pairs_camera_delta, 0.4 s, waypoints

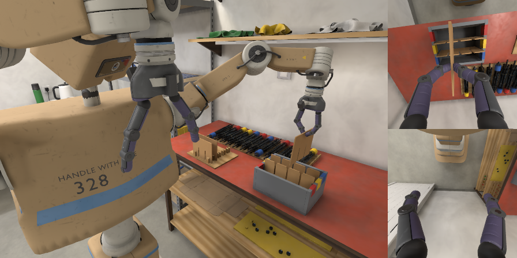R -52 34 387, 4 92 39, 74 -28 61, 126, tips 0 -74 146, 0 74 147. L 434 14 835, 0 93 36, -62 -29 73, 0, tips 0 7 145, 0 -7 146. Base. Camera 1447, -4 -92 -39

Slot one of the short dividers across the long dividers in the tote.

R: position x=+0 y=+0 z=+0 | L: position x=+10 y=+11 z=-21 rotation rx=+0.6 ry=-3.3 rz=-3.0 thumb thumb_x=+0 thumb_y=-16 thumb_z=-9 index index_x=+0 index_y=+25 index_z=-15 | base forward=+0 left=+0 turn_left=+0.0
